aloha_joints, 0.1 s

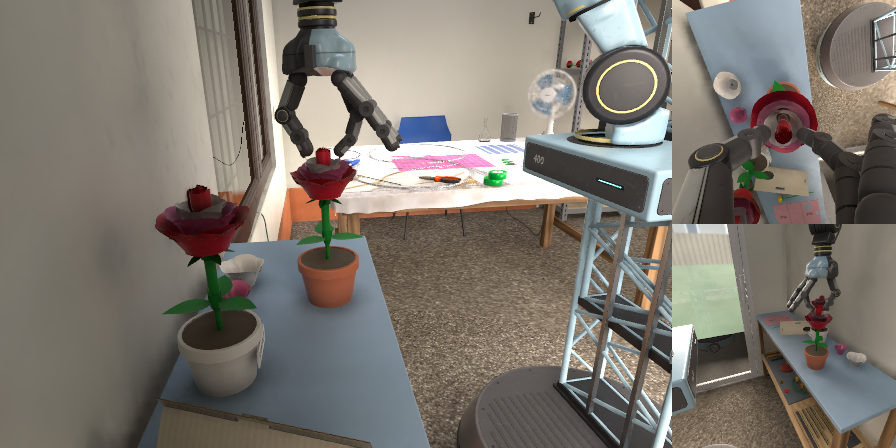R joints 35 24 49 111 -22 55 -135, 636 50 1086, 0 0 -100, -94 34 0, 34, tips 0 -30 176, 30 116 164, 0 28 178, -30 116 164. Torso joints 510. Camera 721 787 1213, -13 -93 -34, -99 15 -4
[0.602, 0.415, 0.851, 1.938, -0.383, 0.955, -2.364, 0.22, 0.000, -0.030, 0.176, 0.030, 0.116, 0.164, 0.000, 0.028, 0.178, -0.030, 0.116, 0.164, 0.510]

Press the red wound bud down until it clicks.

[0.606, 0.410, 0.855, 1.935, -0.378, 0.961, -2.368, 0.23, 0.000, -0.030, 0.176, 0.030, 0.122, 0.159, 0.000, 0.028, 0.178, -0.030, 0.124, 0.158, 0.510]
